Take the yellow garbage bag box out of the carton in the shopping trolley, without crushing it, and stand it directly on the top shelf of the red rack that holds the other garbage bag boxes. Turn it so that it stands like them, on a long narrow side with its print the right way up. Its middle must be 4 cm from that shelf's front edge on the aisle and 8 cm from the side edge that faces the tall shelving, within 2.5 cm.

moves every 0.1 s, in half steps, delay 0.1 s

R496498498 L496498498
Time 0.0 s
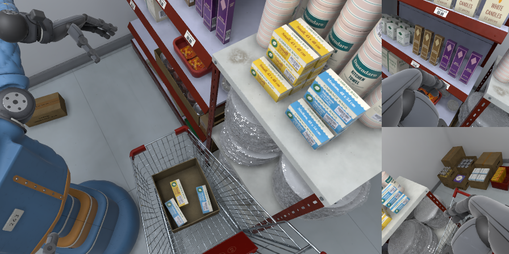C565 R453627248522548585584536458096t517487622i529606624m506607625r482607621e387656179 L434651384574563477480488403096t517513622i529394624m506393625r482393621e345648423

R496502498 L498502499
R498514499e503516499 L498512499e502512496
R501530498e505530498 L499528497e500528494
R501542498e507542494 L501540498e500540494
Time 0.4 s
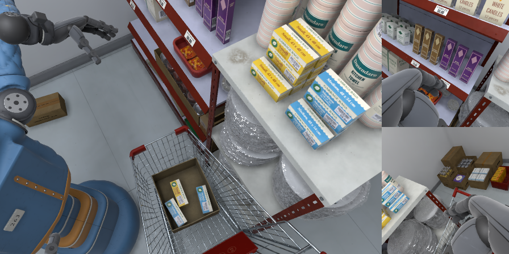C565 R453630248522548585584536458096t517487622i529606624m506607625r482607621e387657179 L434653384574563477480488403096t517513622i529394624m506393625r482393621e345649422

R499548497e506548491 L501548498e499546497
R496548498e507548492 L496548498e499546497
R496542498e507542494 L496540500e500542496
R496536498e509538495 L496536500e502540496
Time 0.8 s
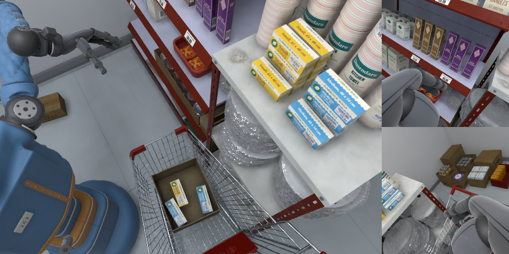C565 R454641248522548585584536458096t517487622i529606624m506607625r482607621e389667177 L435664384574563477480488403096t517513622i529394624m506393625r482393621e345659422

R498532499e510536497 L496534498e502536494
R498532499e510536497 L498532499e500536494
R496534498e509538495 L498534499e500540494
R496534498e510538496 L496534498e500542494
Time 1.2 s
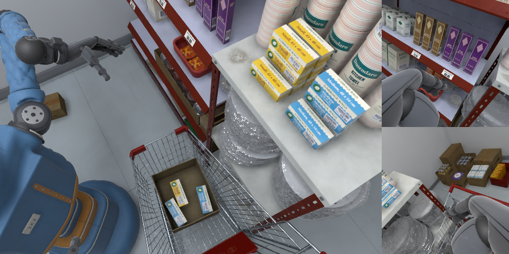C565 R454649247522548585584536458096t517487622i529606624m506607625r482607621e390676176 L435673384574563477480488403096t517513622i529394623m506393625r482393621e344668421

R496534500e510538496 L494534500e499542493
R493530501e510536496 L494530500e495540491
R491520501e511530500 L494522500e495534487
R492506499 L493508501e493518491
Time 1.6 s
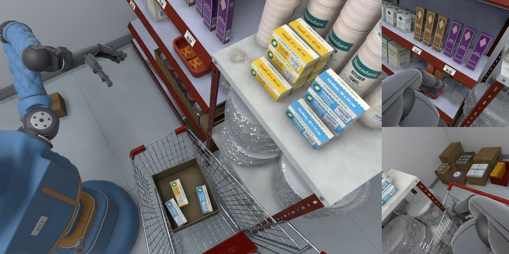C565 R453656248522548585584536458096t517487622i529606624m506607625r482607621e392684175 L435680384574563477480488403096t517513622i529394624m506393625r482393621e343678419

hold
hold
hold
hold
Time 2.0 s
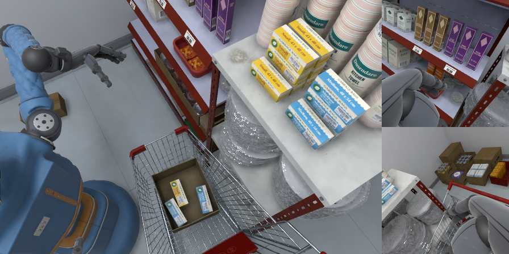C565 R452657248522548585584536459096t517487622i529606623m506607625r482607621e393685175 L434681384574563477480488403096t517513622i529394624m506393625r482393621e342681418

hold
L498498499
L502500501498502499500
L510504502496502500500
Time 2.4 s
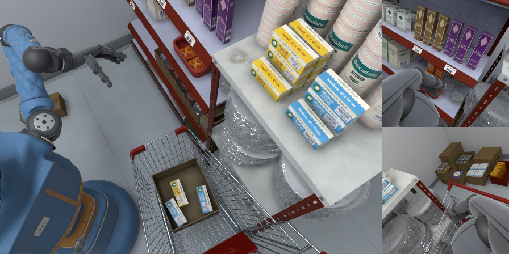C565 R453657248522548585584536459096t517487622i529606623m506607625r482607621e393685175 L434681384574563477480488403096t517513622i529394624m506393625r482393621e342681418

L518510503491502501500
L524516503488504502500
L531520504488506502500e534520518
L537526504487508501500e541526521
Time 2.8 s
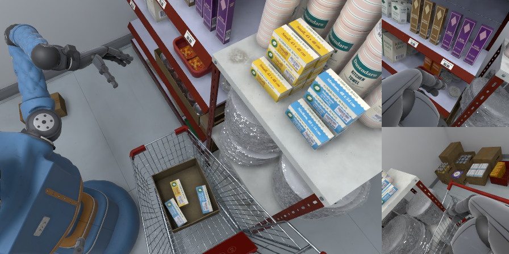C565 R453657248522548585584536458096t517487622i529606623m506607625r482607621e393685175 L440684384572562470477481404096t517513622i529394624m506393625r482393621e345683420

L545532501484508502500e545528523
L550538499483508504500e552528521
L557548493483510506500e559532520
L562554484483510506500e566536518
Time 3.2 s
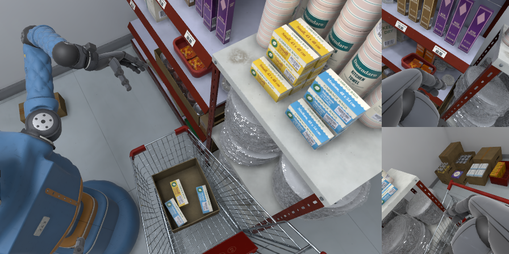C565 R453657248522548585584536458096t517487622i529606623m506607625r482607621e393685175 L450692384568560458472469409096t517513622i529394623m506393625r482393621e354689425

L566560477482512508500e571540516
L567568469482514508500e575544511
L569576459484514508500e579542506
L567582447487514510500e586542501
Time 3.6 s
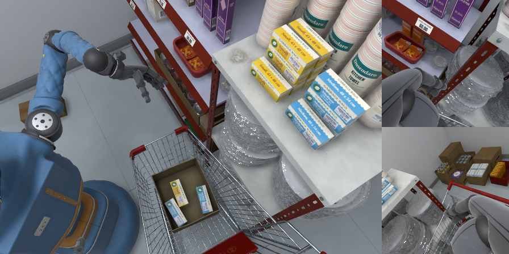C565 R453657248522548585584536458096t517487622i529606623m506607625r482607621e393685175 L464705379561557445466456417096t517513622i529394623m506393625r482393621e369698428

L564588438489516511500e592540492
L562594428491518511500e591542489
L555600423495518511500
L548608420502520512500
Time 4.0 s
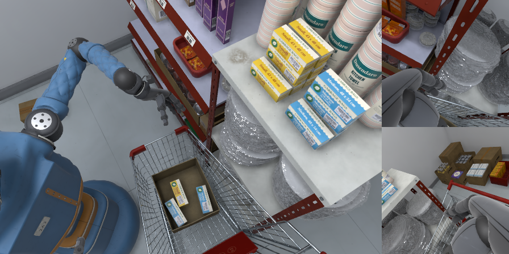C565 R453657248522548585584536458096t517487622i529606623m506607625r482607621e393685175 L478725365548556433460446426096t517513622i529394623m506393625r482393621e388707427

L541614420506520511500e588536469
L534620423511522511500e582534462
L527622429516524509500e578530458
L517630438519524508500e569530457
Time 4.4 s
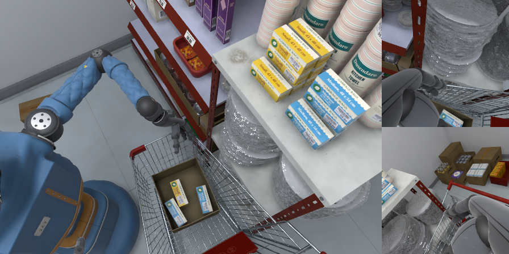C565 R453657248522548585584536458096t517487622i529606623m506607625r482607621e393685175 L488751348531563429454444431096t517513622i529394623m506393625r482393621e406714420

L507628445522524505500e564526455
L499626454526528504500e561524451
L492622460527530502500e555524451
L488616467527530502500e550524451
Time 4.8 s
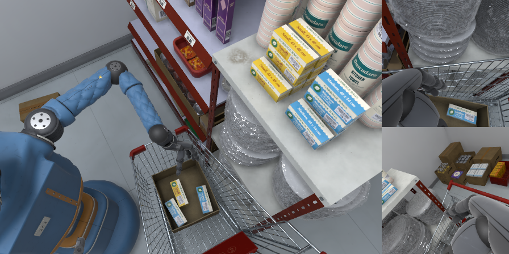C565 R453657248522548585584536458096t517487622i529606623m506607625r482607621e393685175 L489784335511577437440455434096t517513622i529394623m506393625r482393621e420720410

L481606473526530500500e546520452
L480596479526530500500e538520455
L480586485524530499500e533518455
L478578491522528498500e531514456
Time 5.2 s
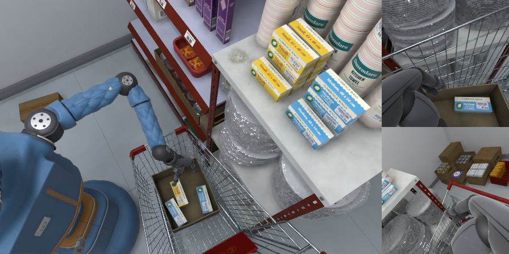C565 R453657248522548585584536458096t517487622i529606623m506607625r482607621e393685175 L486805330499587450428465441096t517513622i529394623m506393625r482393621e429725400

L479566494522526498500e527512459
L483556495520526498500e524510462
L484548498516524498500e520508467
L487536501513518499500e515508474
